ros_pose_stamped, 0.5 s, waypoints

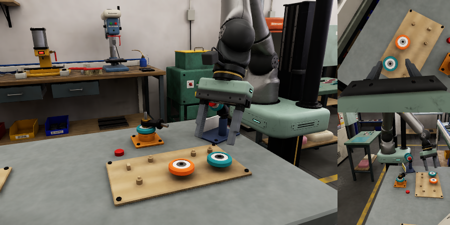R 481 389 80, 34 23 -91, 56 -83 0, 65. Camera 738 820 285, -32 -90 -29, -94 34 -2
pose: {position: {x: 0.4814, y: 0.3893, z: 0.0801}, orientation: {x: -0.934, y: -0.286, z: -0.203, w: 0.062}}
gripper: {position: 0.0652}

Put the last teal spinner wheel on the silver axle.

pose: {position: {x: 0.4757, y: 0.4010, z: 0.0639}, orientation: {x: -0.932, y: -0.291, z: -0.205, w: 0.067}}
